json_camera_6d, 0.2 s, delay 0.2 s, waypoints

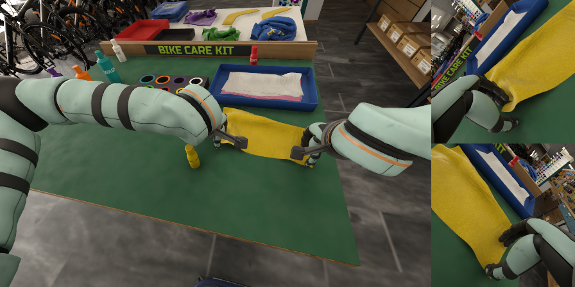R 219 21 397, 9 61 79, 22 -79 58, 44, tips 13 12 105, 18 67 106, 4 68 105. L 12 -10 444, 9 61 79, -21 79 -58, 30, tips 13 -19 105, 18 -61 105, 3 -62 105. Base. Camera 358, -9 -61 -79
{"right": {"position": [0.219, 0.021, 0.397], "rotation": [-0.972, -0.123, 0.201, 0.219, -0.786, 0.578], "gripper": 0.044, "thumb": [0.013, 0.012, 0.105], "index": [0.018, 0.067, 0.106], "middle": [0.004, 0.068, 0.105]}, "left": {"position": [0.012, -0.010, 0.444], "rotation": [0.973, 0.119, -0.196, -0.213, 0.786, -0.580], "gripper": 0.030, "thumb": [0.013, -0.019, 0.105], "index": [0.018, -0.061, 0.105], "middle": [0.003, -0.062, 0.105]}, "base": [0.000, 0.000, 0.000]}

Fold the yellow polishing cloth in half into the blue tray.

{"right": {"position": [0.218, 0.023, 0.398], "rotation": [-0.972, -0.128, 0.196, 0.220, -0.782, 0.584], "gripper": 0.044, "thumb": [0.013, 0.011, 0.105], "index": [0.018, 0.068, 0.105], "middle": [0.004, 0.069, 0.105]}, "left": {"position": [0.013, -0.008, 0.445], "rotation": [0.972, 0.126, -0.200, -0.221, 0.785, -0.578], "gripper": 0.035, "thumb": [0.013, -0.017, 0.105], "index": [0.018, -0.063, 0.106], "middle": [0.003, -0.063, 0.105]}, "base": [0.000, 0.000, 0.000]}
